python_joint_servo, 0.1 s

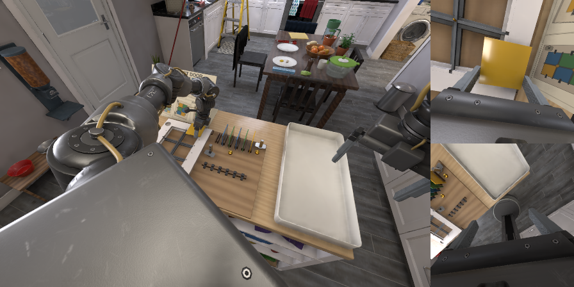R joints 144 -4 -133 106 -31 41 -159, 457 -24 1304, 0 0 -100, 0 -100 0, 110. L joints 73 51 -107 53 -65 -2 33, 488 624 927, -10 20 -97, 88 47 1, 90. Torso joints 923. Base. Head 48 50. Camera 102 58 1614, 43 48 -77, 74 -67 0
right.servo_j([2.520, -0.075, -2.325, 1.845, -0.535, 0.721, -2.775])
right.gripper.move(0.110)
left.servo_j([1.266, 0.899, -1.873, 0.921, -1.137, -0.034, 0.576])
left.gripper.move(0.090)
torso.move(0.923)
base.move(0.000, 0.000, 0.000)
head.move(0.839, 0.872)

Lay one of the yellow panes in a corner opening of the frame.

right.servo_j([2.522, -0.076, -2.322, 1.848, -0.535, 0.721, -2.772])
left.servo_j([1.283, 0.986, -1.852, 1.005, -1.137, -0.026, 0.558])
left.gripper.move(0.080)
head.move(0.837, 0.872)
